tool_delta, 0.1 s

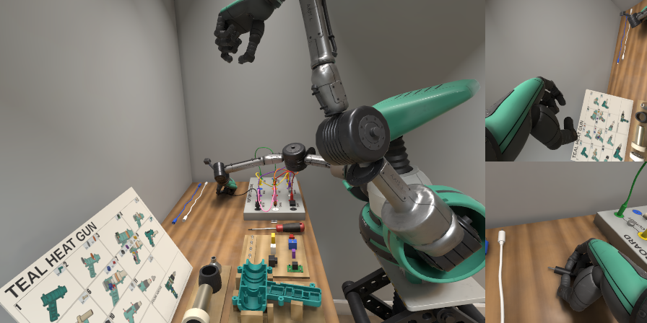R -129 540 1341, -37 87 32, 68 2 73, 1, tips 18 35 105, 19 57 107, 7 44 71, -10 40 63, -21 39 57. L -19 -33 635, -36 92 -17, 66 13 -74, 13, tips 17 -27 107, 17 -66 107, 6 -44 75, -10 -40 66, -21 -39 59. Base. Camera 536, -1 27 96, 100 5 0

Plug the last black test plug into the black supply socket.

R504499493500500500499t500506498i501494498m500500498r500500498l500500498 L500499500500500500499t500500500i500500500m499500500r500500500l500500500 B500500500
